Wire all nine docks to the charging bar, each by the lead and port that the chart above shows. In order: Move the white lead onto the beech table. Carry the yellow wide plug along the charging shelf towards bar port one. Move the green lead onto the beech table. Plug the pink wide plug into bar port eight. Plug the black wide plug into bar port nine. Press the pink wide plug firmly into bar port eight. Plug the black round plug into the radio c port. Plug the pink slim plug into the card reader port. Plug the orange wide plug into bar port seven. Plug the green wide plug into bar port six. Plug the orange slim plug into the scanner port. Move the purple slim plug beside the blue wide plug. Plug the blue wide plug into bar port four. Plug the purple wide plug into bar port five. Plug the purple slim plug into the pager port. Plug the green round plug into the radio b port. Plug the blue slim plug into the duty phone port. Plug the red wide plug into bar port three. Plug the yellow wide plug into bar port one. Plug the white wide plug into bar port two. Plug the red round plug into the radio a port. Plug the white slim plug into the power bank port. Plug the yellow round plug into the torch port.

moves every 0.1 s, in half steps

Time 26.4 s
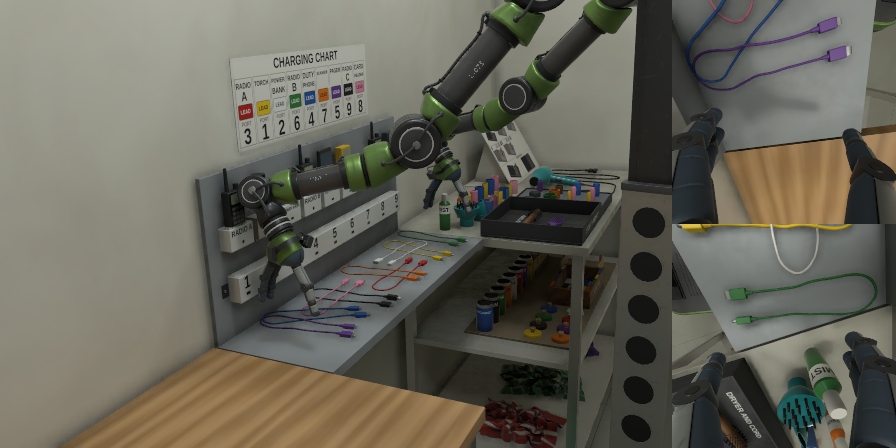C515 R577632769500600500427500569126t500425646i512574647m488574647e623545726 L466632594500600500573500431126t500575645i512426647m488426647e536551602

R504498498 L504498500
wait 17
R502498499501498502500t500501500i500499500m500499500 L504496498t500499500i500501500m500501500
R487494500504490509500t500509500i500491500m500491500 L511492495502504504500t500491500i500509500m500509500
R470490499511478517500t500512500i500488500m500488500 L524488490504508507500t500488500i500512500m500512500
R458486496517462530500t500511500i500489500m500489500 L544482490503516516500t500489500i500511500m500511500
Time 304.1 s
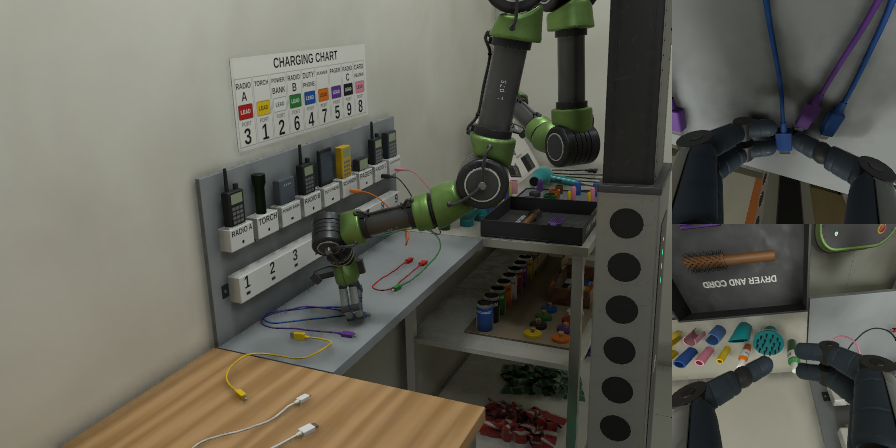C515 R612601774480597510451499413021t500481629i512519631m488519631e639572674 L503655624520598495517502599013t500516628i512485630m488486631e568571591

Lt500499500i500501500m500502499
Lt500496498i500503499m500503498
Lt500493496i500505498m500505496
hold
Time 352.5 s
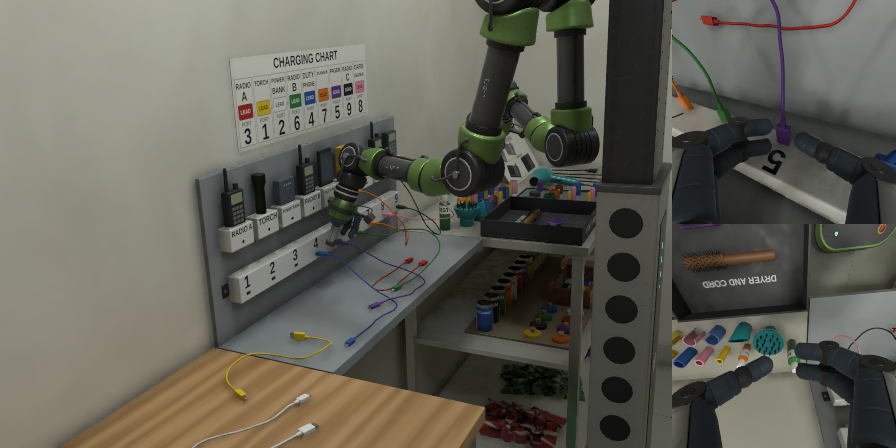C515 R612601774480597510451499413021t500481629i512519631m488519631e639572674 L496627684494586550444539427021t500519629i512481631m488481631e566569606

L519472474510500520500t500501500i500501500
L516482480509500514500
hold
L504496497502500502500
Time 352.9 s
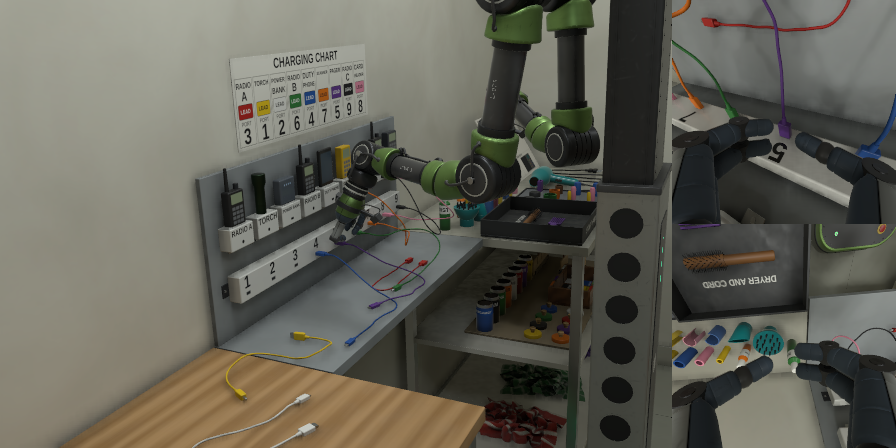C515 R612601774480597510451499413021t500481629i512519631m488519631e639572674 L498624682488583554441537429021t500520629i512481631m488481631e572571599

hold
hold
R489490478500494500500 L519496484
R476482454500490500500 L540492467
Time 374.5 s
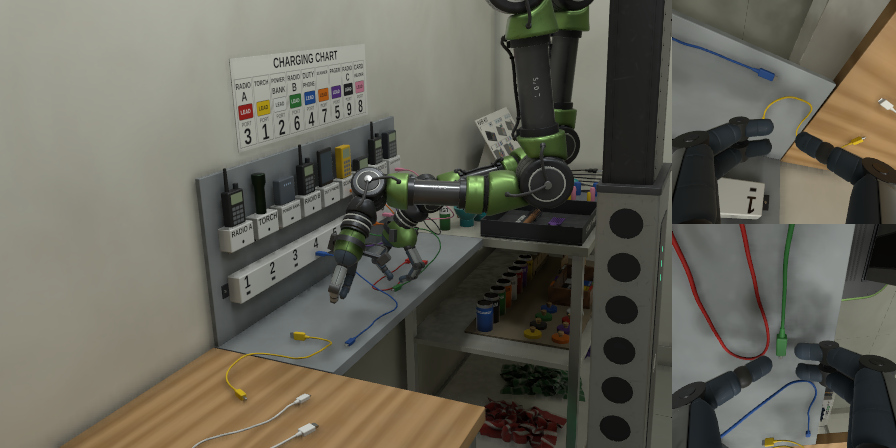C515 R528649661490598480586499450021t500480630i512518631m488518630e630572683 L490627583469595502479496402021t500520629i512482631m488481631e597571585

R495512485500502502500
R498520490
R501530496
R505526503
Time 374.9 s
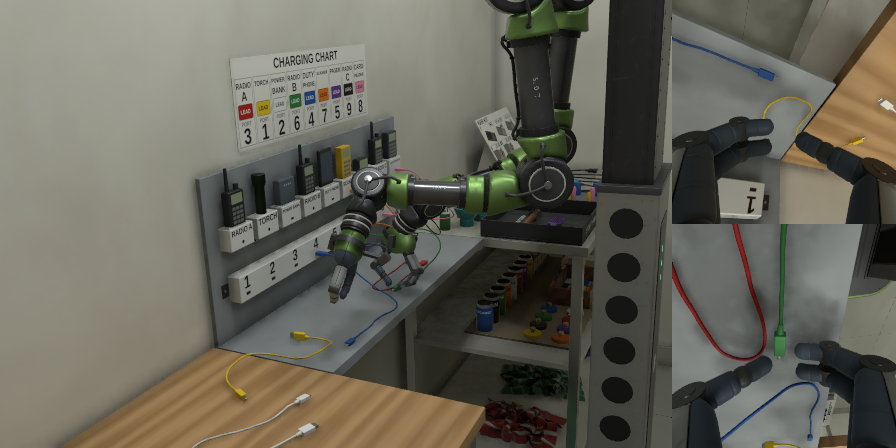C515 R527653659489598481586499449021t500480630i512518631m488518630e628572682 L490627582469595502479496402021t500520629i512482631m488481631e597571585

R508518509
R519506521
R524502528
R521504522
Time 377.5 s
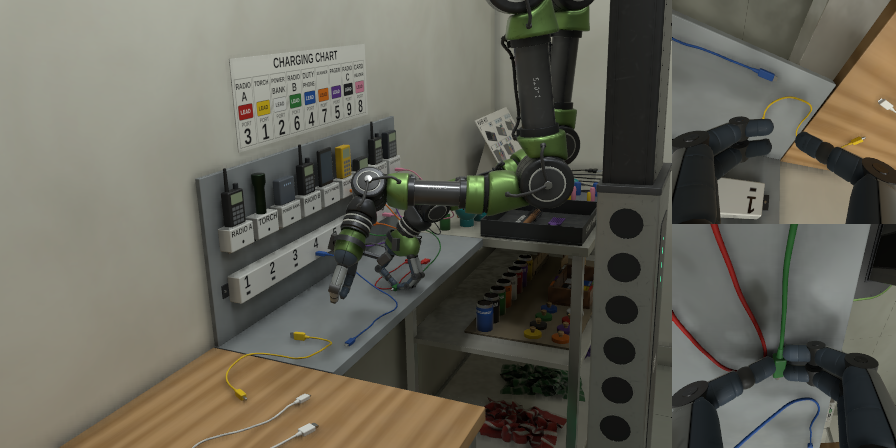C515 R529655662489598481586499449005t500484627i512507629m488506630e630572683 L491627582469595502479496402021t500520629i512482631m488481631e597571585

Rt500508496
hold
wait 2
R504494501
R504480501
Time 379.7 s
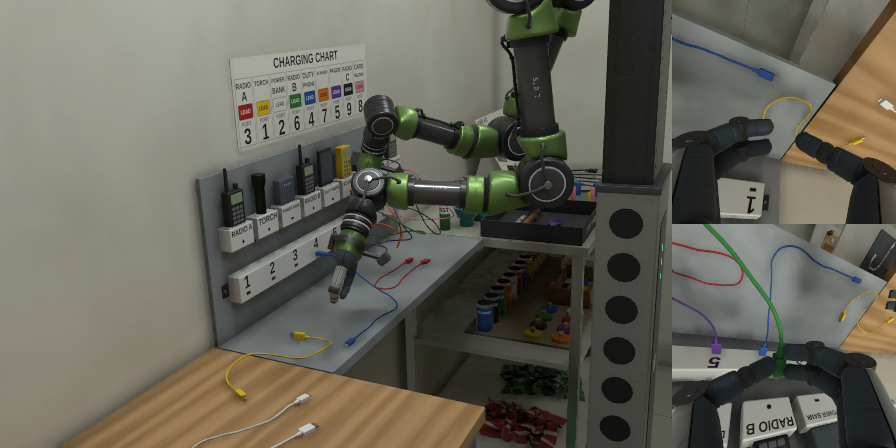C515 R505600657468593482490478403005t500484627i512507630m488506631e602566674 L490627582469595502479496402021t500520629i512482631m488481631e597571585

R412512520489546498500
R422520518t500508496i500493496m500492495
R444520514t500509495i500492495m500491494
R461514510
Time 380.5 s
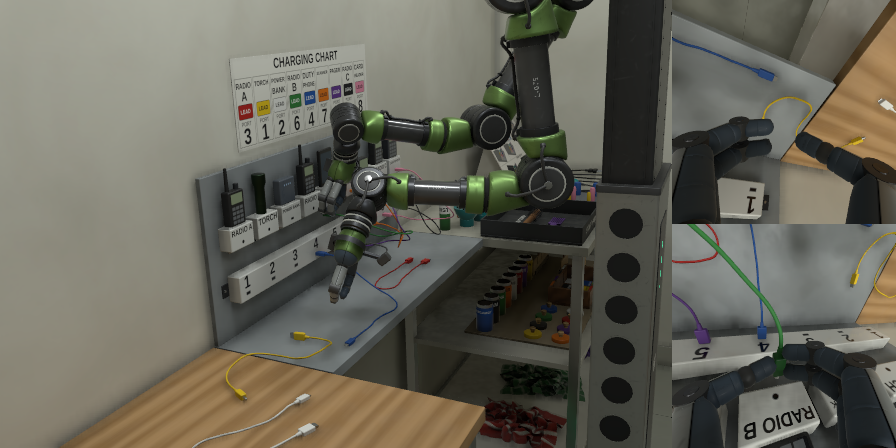C515 R488604660466593485471474408005t500484628i512507631m488506631e586557672 L491627582469595502479496402021t500520629i512482631m488481631e597571585

hold
hold
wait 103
R495492507498500502500
R488486513499498504500
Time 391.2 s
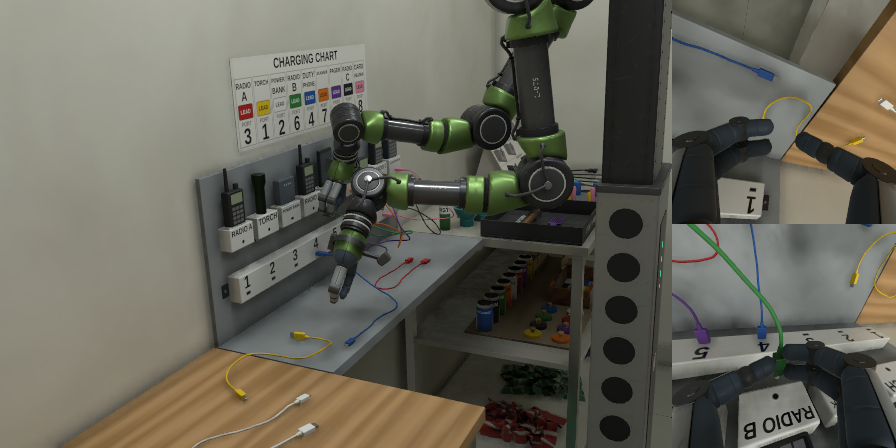C515 R488604661465593485471474408005t500484628i512507631m488506631e586557672 L490628582469595502479496402021t500520629i512482631m488481631e597571585

R483482518497498507500
R485484515
R490490510499498504500
R493494506
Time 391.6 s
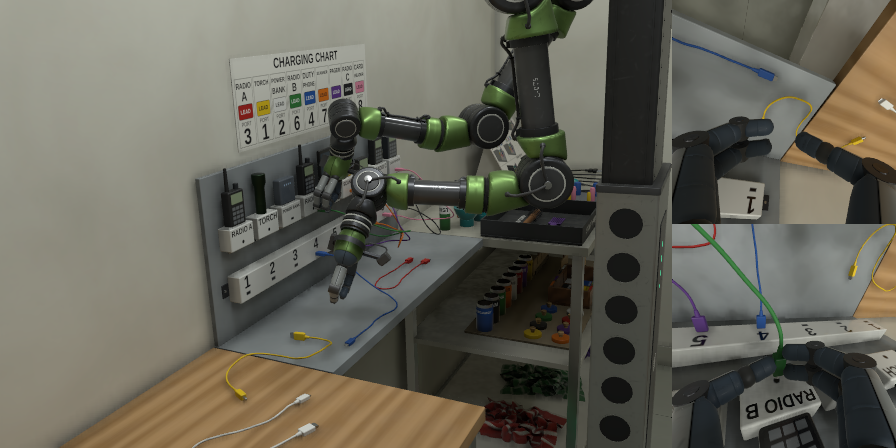C515 R484602663463591483472472408005t500484628i512507631m488506631e585557673 L490628582469595502479496402021t500520629i512482631m488481631e597571585

R495498503
R496498503
hold
Rt500507497i500494497m500493496
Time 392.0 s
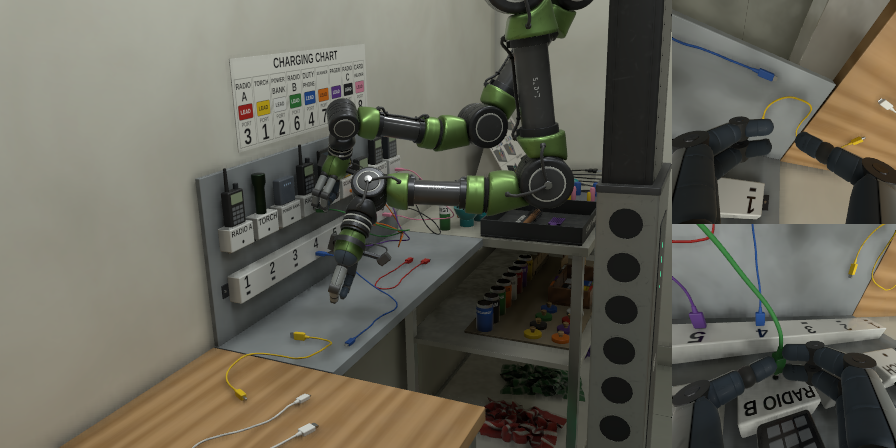C515 R484601663462591483473472408004t500484628i512507630m488505631e584556674 L491627582469595502479496402021t500520629i512482631m488481631e597571585

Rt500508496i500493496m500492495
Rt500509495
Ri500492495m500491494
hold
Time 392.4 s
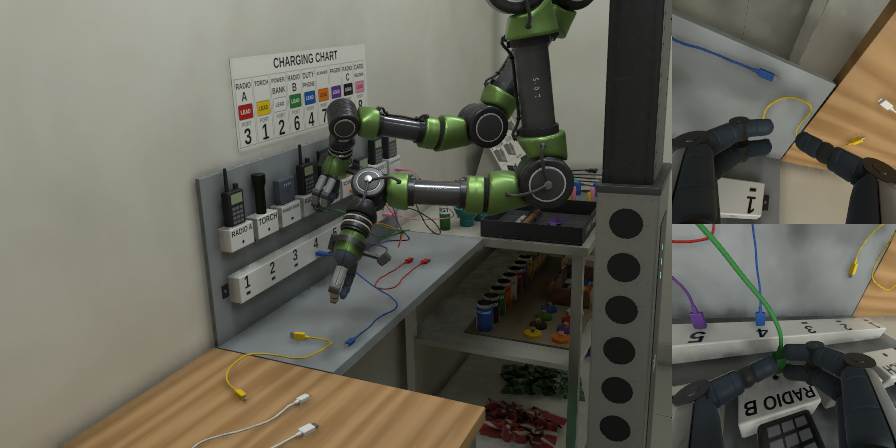C515 R484601663462591483473472408004t500485628i512507630m488505631e584556674 L491627582469595502479496402021t500520629i512482631m488481631e597571585

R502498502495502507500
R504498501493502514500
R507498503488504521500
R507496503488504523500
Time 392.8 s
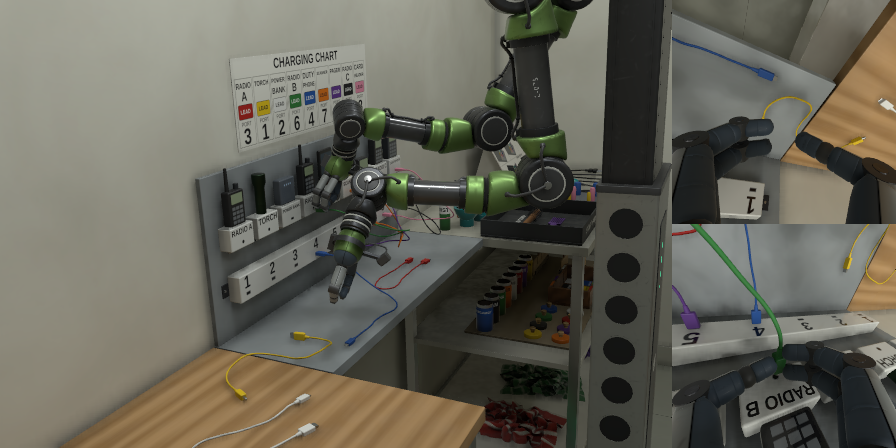C515 R484601663455587480474466410004t500485628i512507630m488505631e587559675 L490628582469595502479496402021t500520629i512482631m488481631e597571585

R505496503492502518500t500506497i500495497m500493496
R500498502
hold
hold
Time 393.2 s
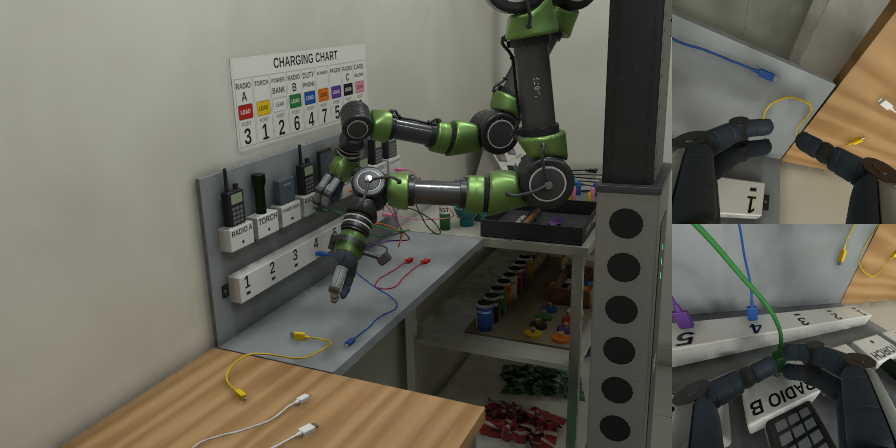C515 R484601664450583478476462411004t500485627i512507631m488505632e591561676 L491627582469595502479496402021t500520629i512482631m488481631e597571585

Rt500506497i500494496m500493495
Rt500507497i500493496m500492495
Rt500508496i500492495m500491494
Rt500511494i500490494m500489493
R500498500504502499500t500512493i500489493m500488492
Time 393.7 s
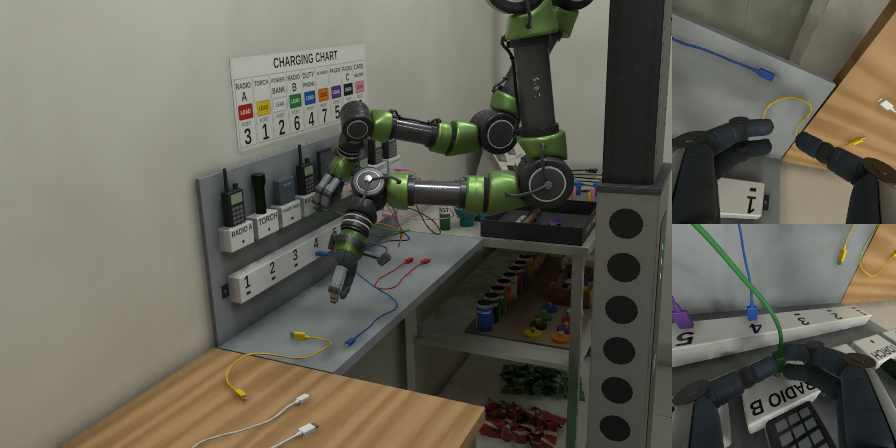C515 R484601664450583478476462411004t500485627i512507631m488505632e591561676 L491627582469595502479496402021t500520629i512482631m488481631e597571585

R500498500506504499500
R498498500501504504500
R496498503493502508500
R495498503497502505500
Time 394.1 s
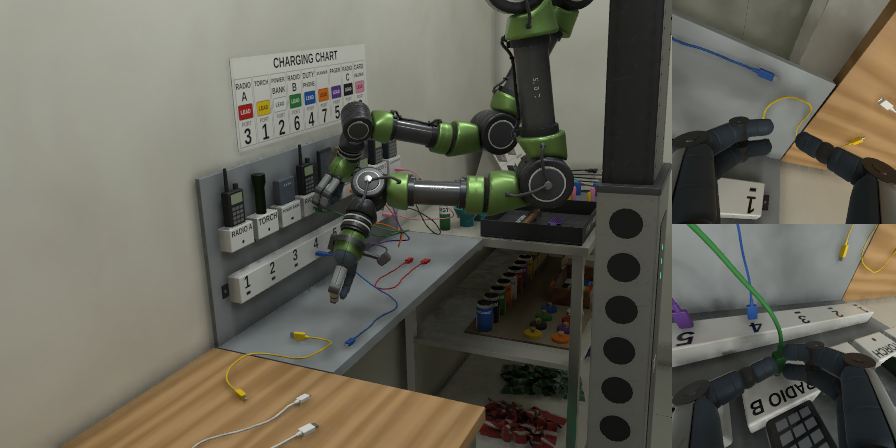C515 R483601664447582479475461411004t500485627i512507631m488505632e592561676 L491627582469595502479496402021t500520629i512482631m488481631e597571585

R495498503505500497500
hold
hold
R495498503502500500500
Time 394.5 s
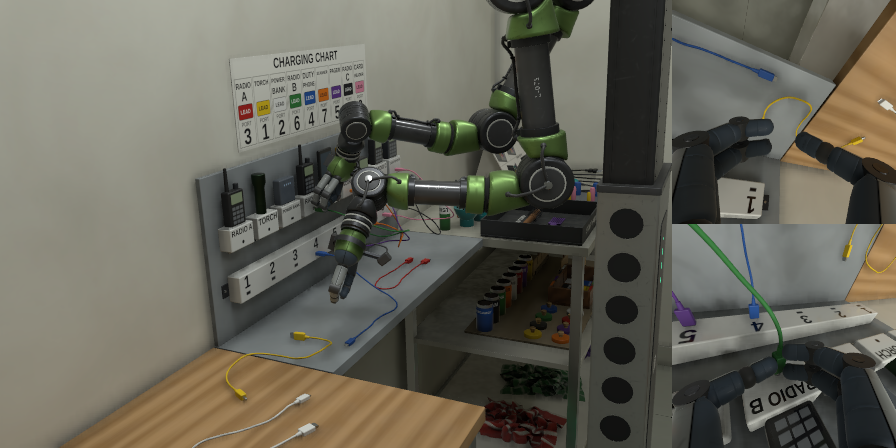C515 R483601664449584482474464410004t500485627i512507631m488505632e590560675 L491627582469595502479496402021t500520629i512482631m488481631e597571585

hold
hold
R495498503495500503500t500514491i500487491m500486490
R493498506491500506500t500516490i500486491m500485489
R491498506495500505500
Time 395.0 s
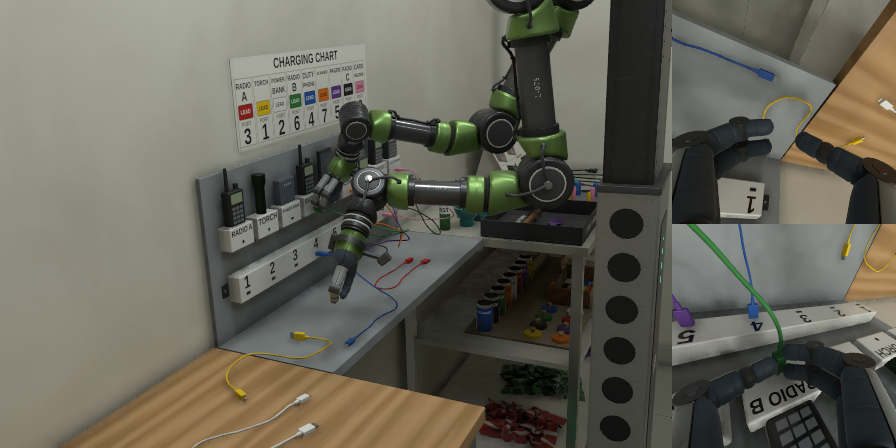C515 R483601664448583480474462411004t500485627i512507631m488506632e591561676 L491627582469595502479496402021t500520629i512482631m488481631e597571585

R489498506502500500500
R487498507i500486490m500484489
R485498507500498500500
hold
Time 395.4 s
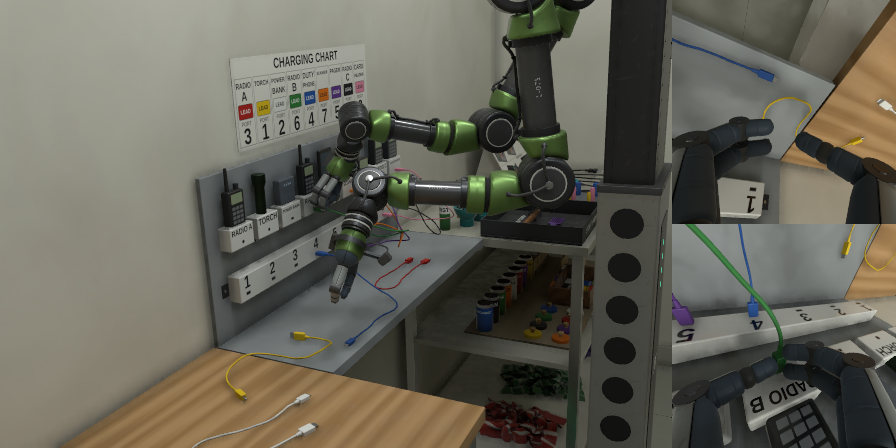C515 R482601665448583481474463411003t500486627i512507631m488506632e590560676 L491627582469595503479496402021t500520629i512482631m488481631e597571585

hold
R493498504
R493498504500500502500
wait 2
R496498503
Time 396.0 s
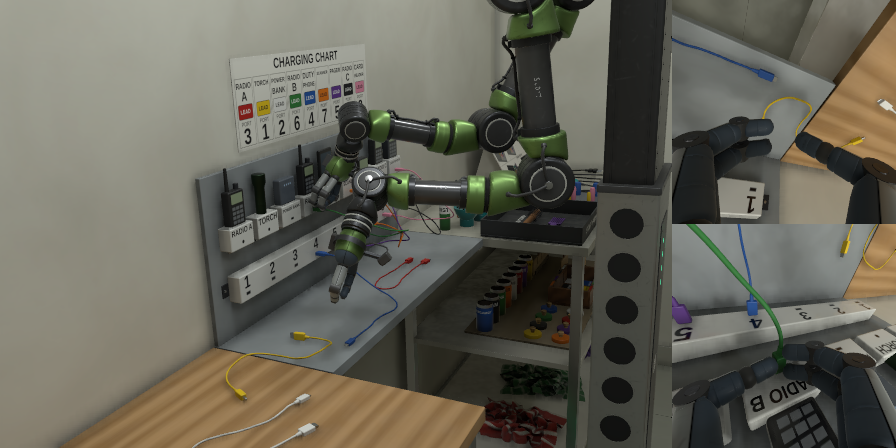C515 R482601665448583480474462411003t500486627i512507631m488506632e590560676 L491627582469595503479496402021t500520629i512482631m488481631e597571585

R500498502
R504498501
R506500499
hold
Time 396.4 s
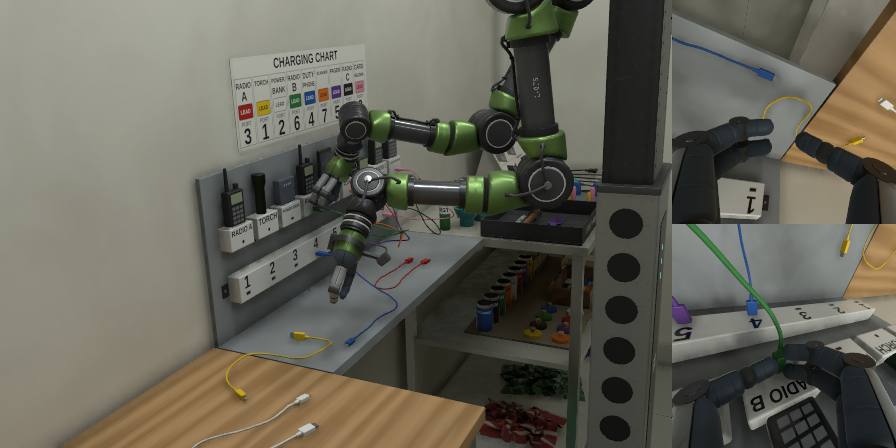C515 R482601665448583480474462411003t500486627i512507631m488506632e591561676 L490628582469595502479496402021t500520629i512482631m488481631e596571585

hold
Rt500515491i500487491m500485489
Rt500511494i500490493m500488491
Rt500513493i500488493m500487491
Ri500488492m500487490
R504500501t500509495i500493494m500493493
R502500502t500501500i500504498m500504497
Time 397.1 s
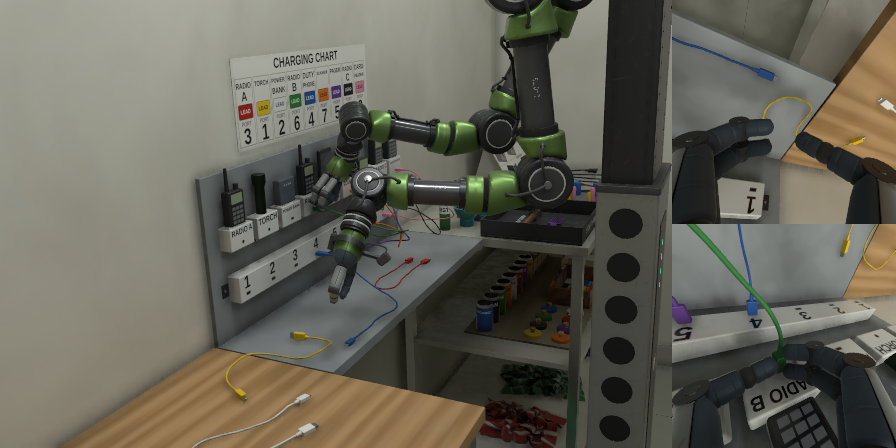C515 R482601665448583480474462411003t500486627i512507631m488506632e591561676 L490628582469595502479496402021t500520629i512482631m488481631e597571585

Rt500495503i500511500m500512499
Rt500494503i500512500m500513499
R502496500500500502500t500493503i500510501
R504496501501500504500t500497501i500504500m500504500
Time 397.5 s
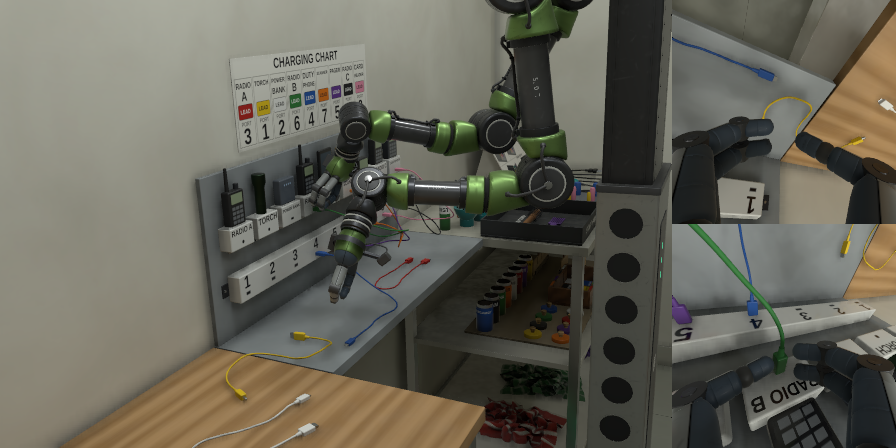C515 R482601665448583480475462411020t500481629i512518630m488518630e591561676 L491627582469595502479496402021t500520629i512482631m488481631e597571585

R510492500503500505500
R516488501504500509500t500501500
R525478501507500513500
R531474502510500518500
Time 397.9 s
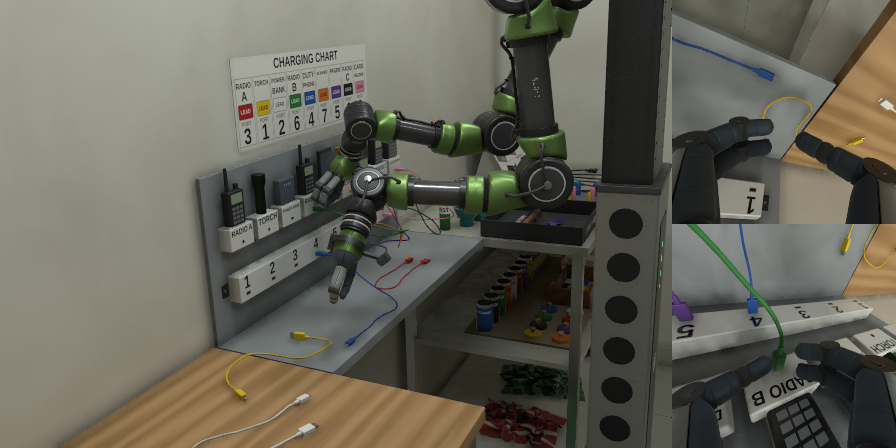C515 R483600665445581481476463410022t500480630i512519630m488519630e595563676 L490628582469595502479496402021t500520629i512482631m488481631e597571585

R536472498510500520500
R536476497510500520500
R526482497507500515500
R514490499
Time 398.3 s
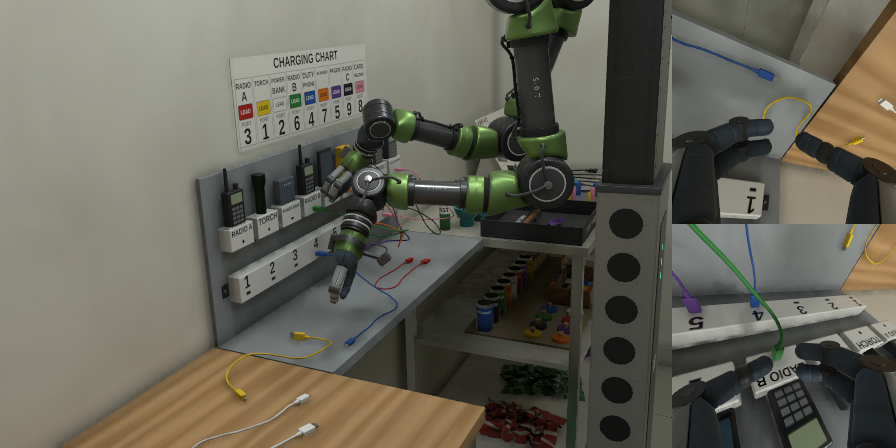C515 R489595665435575486480466408021t500480630i512519630m488519630e603566676 L491627582469595502479496402021t500520629i512482631m488481631e597571585

hold
hold
hold
hold
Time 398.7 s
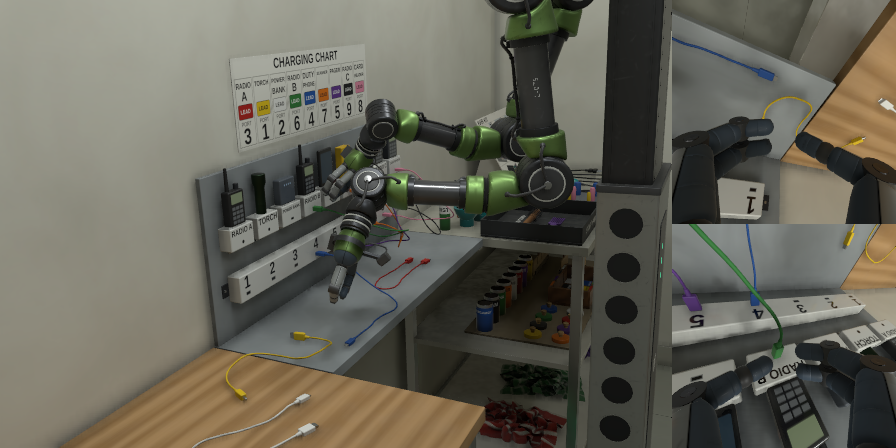C515 R489595665434574486481466408021t500480630i512519630m488519630e604567676 L490628582469595502479496402021t500520629i512482631m488481631e597571585

R506500501
hold
hold
hold
R527492502 L507504505500488498500
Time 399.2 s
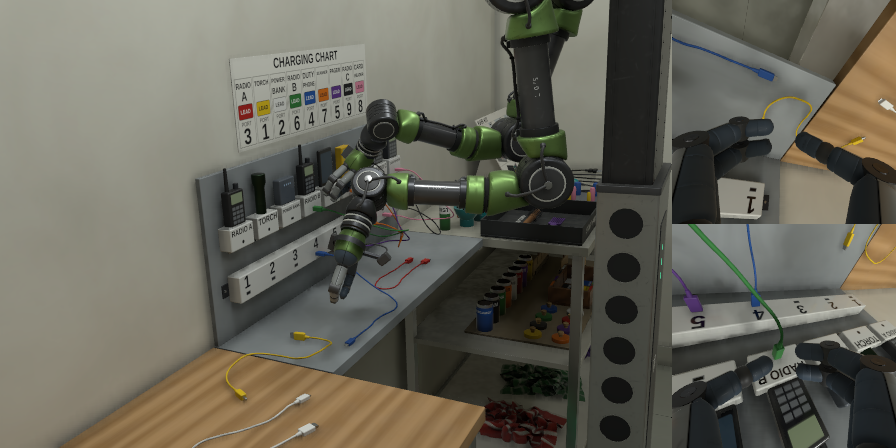C515 R489595665434574486481466408021t500480630i512519630m488519630e604567676 L491627582469595502479496402021t500520629i512482631m488481631e597571585

R555486507502502498500 L510510510501474496500
R589484524503502495500 L514514518503454493500
R612486546504504491500 L516518519502440491500
R629492571506506489500 L517522521504428491500
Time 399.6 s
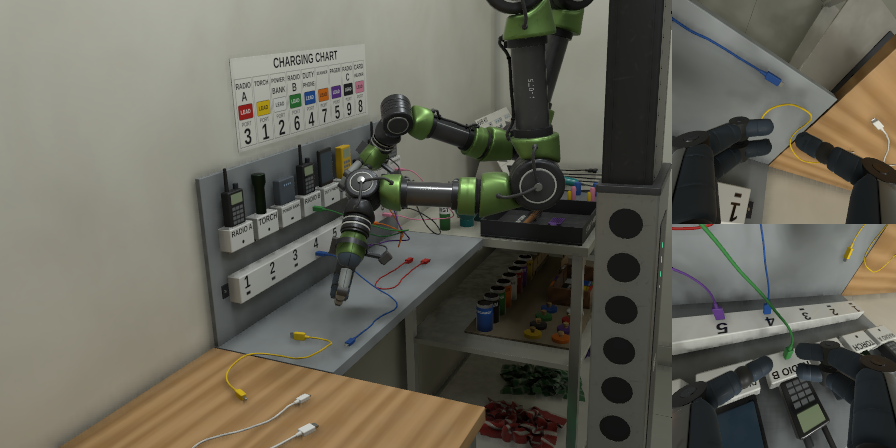C515 R501593668436576488479468408021t500481630i512519630m488519630e614570678 L492630584472596497501497400021t500520629i512482631m488481631e592572585

R637498586507508484500 L519528521506420489500
R639502598508508482500 L519534523508416490500
R638506602508510480500 L519540523511418492500
R637508606508510478500 L519552521511428496500
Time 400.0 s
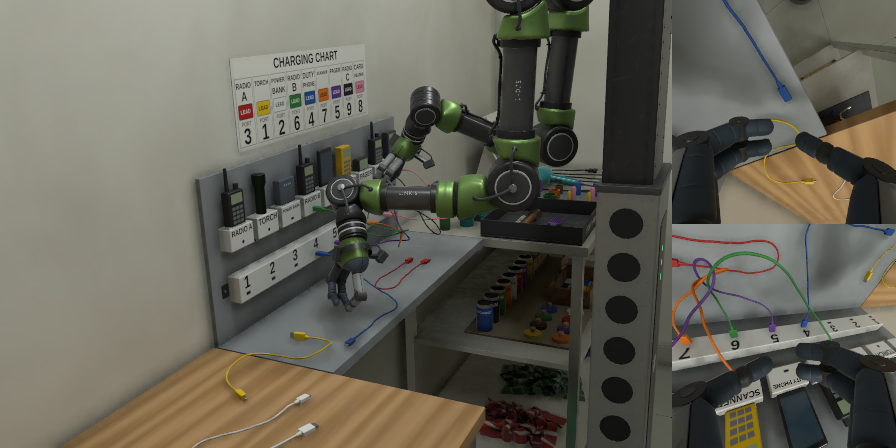C515 R524593684443582494472474408021t500481630i512519630m488519630e631572683 L495636588481598490547500412021t500520629i512482631m488481631e581573588

R635510607510510478500 L515560515512442498500
R633510609510510478500 L513558512507460496500
R633510609510510478500 L508548507503476493500
R632512611507510476500 L503530504499490494500
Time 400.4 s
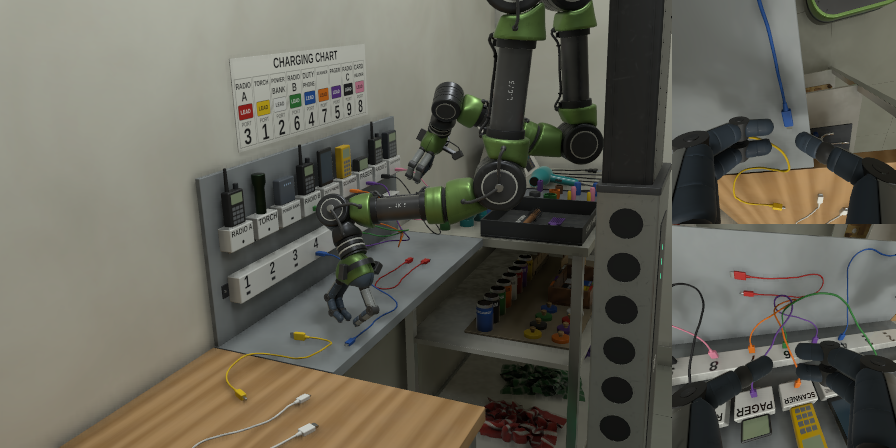C515 R544595700453588500465481408021t500481630i512519630m488519630e648572684 L497645590485598490569503427021t500520629i512482631m488481631e575572589

R632514611507510476500
R630514612507512476500 L502504500500500498500
R630514612507512476500
R628514612508510478500 L502498500
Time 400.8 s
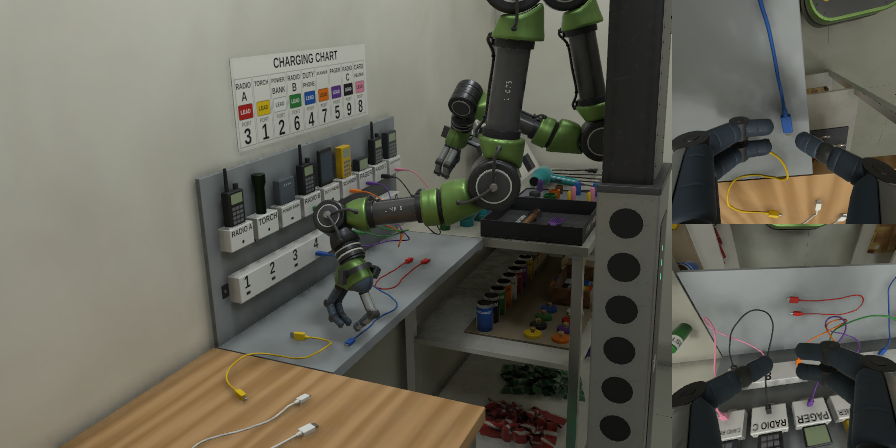C515 R569597721467594506457491410021t500481630i512519630m488518630e659569677 L497648590488599488571501429021t500520629i512482631m488481631e573572590

R628514612508510478500
R615514600506508480500
R598512588505508485500
R575510566504504489500
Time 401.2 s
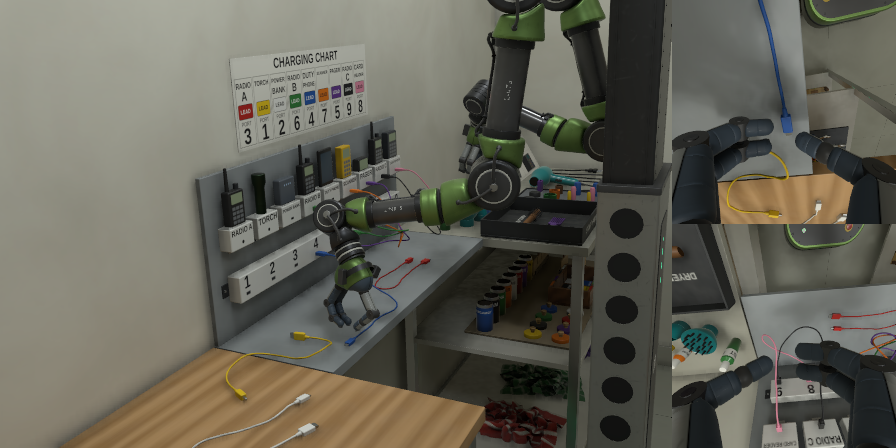C515 R587599737477597509453497412021t500481630i512519630m488518630e658568666 L497648591488599489571501429021t500520629i512482631m488481631e573572590

R555506548
R532504528
R517502513
R507500505502502500500
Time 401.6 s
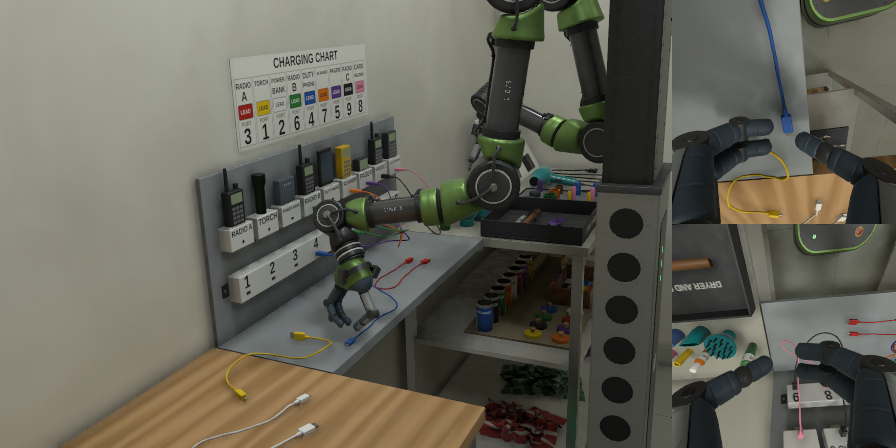C515 R596601745480597511452500412021t500481630i512519630m488518630e656568662 L497648591488599489571500429021t500520629i512482631m488481631e573572590

hold
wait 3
L502500498
R500500498
hold
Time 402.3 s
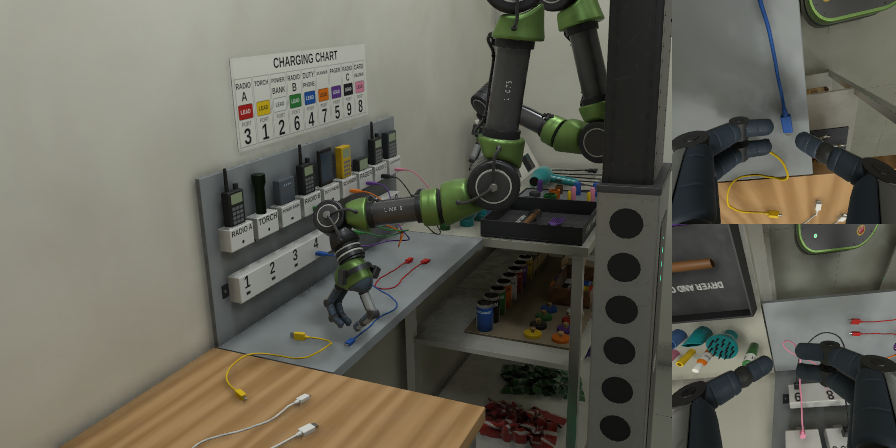C515 R596601745480597511451500413021t500481630i512519630m488518630e656568663 L497648590488599489571500429021t500520629i512482631m488481631e573572590

hold
hold
L502512498500496500500
L502526498500492500500
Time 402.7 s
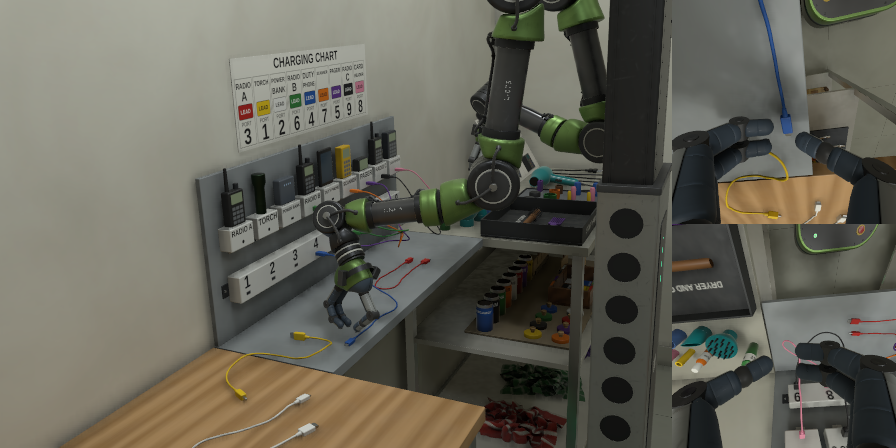C515 R596601745480597511451500413021t500481630i512519630m488518630e656568663 L497648590488599488571500430021t500520629i512482631m488481631e573572590

L502534498
L502534498
L502530498500498502500
L502524500
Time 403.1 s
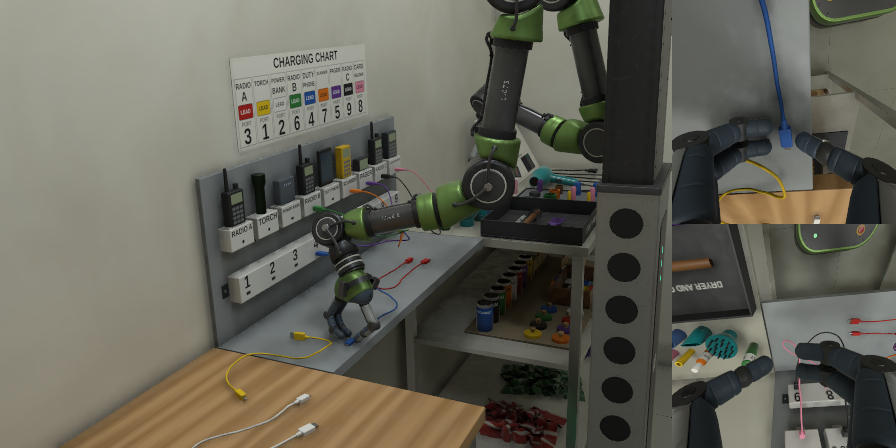C515 R596601745480597511451500413021t500481630i512519630m488518630e656568663 L497655590488599488573501432021t500520629i512482631m488481631e571572590

L502514500
L502506500
Lt500500501
hold
Li500499501
Lt500497501i500503501m500505500
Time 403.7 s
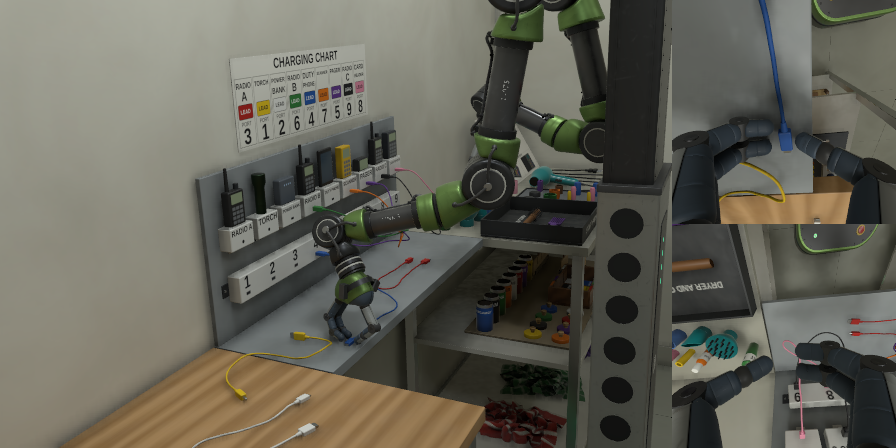C515 R596601745480597511451500413021t500481630i512519630m488518630e656568663 L497655590488599488574501432021t500520629i512482630m488481631e570572590

Lt500496501i500504501
Lm500505500
Lt500496501i500505501m500505500
Lt500496501i500505501m500505500
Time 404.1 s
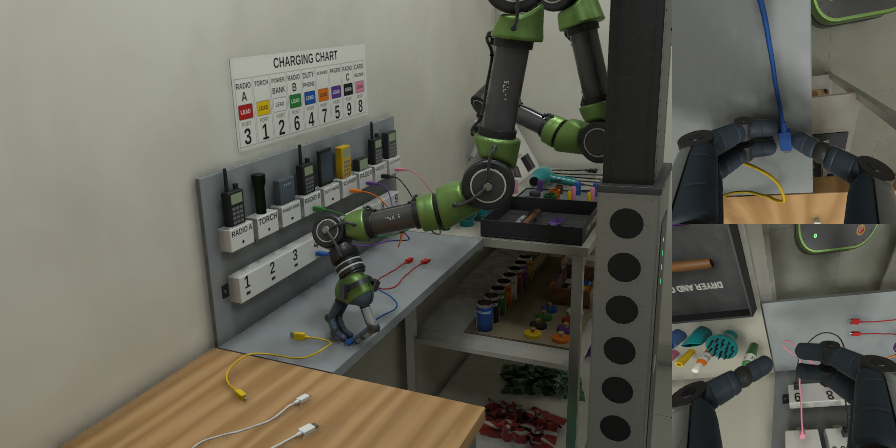C515 R596601745480597511451500413021t500481630i512519630m488518630e656568663 L497655590488599488574501432013t500516629i512485630m488486631e570572590

Lt500496501m500505500
Lt500501500i500500501m500506499
Lt500498499i500501499m500502498
Lt500497498i500502499m500502498
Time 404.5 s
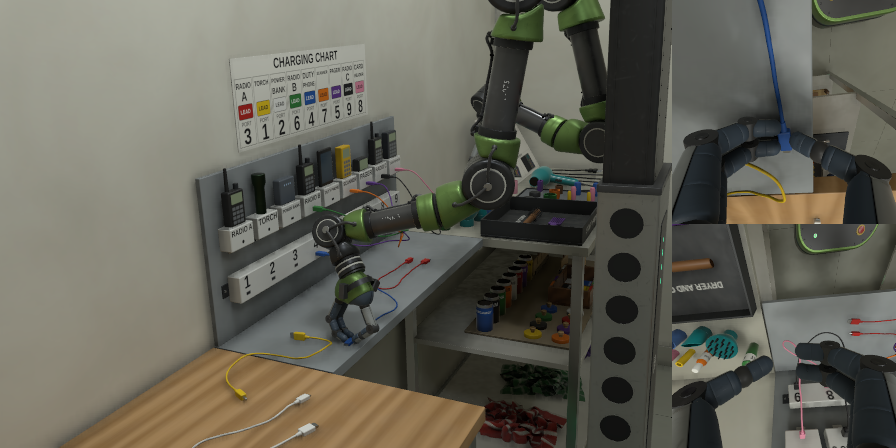C515 R596601745480597511451500413021t500481630i512519630m488518630e656568663 L497655590488599488574501432008t500514629i512489630m488490631e570572590

hold
hold
R502498500
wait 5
L500490502500508500500
L497476505500518502500
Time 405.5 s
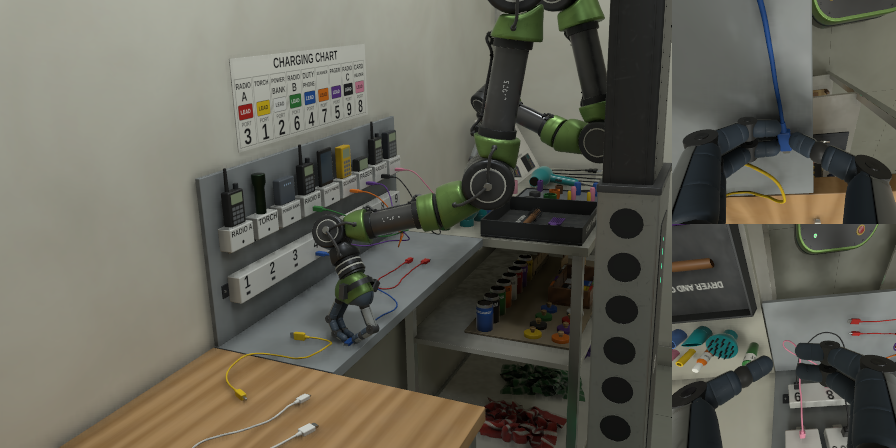C515 R596601745480597511451500413021t500481630i512519630m488518630e656568663 L497655590488599488573501432007t500513628i512489630m488490631e570572590

L492448512499538504500
L490424520497554507500i500502499
L491396535496570509500t500497499i500502499m500504498
L494374548496578509500i500503499
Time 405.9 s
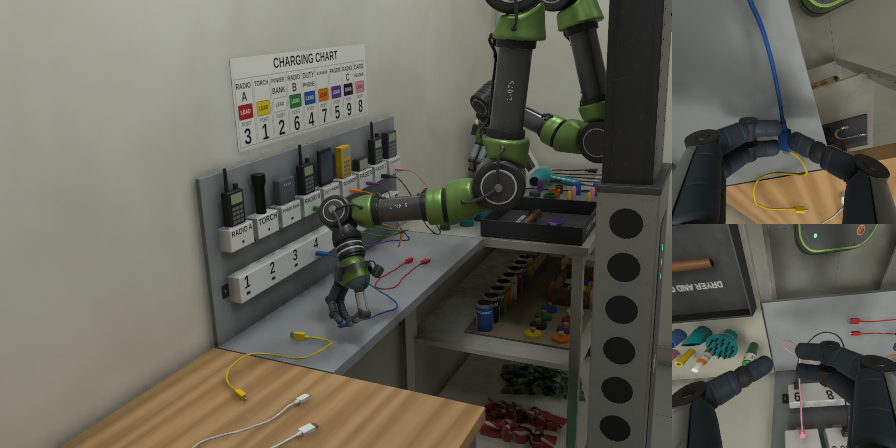C515 R596601745480597511451500413021t500481630i512519630m488518630e656568663 L495644593482598492551502414005t500512628i512490630m488489631e577572589

L499364562494580511500t500497499
L503362573495576513500t500496498i500504498m500506497
L511368581497572513500
L517374590501570512500t500495498i500504498m500507496
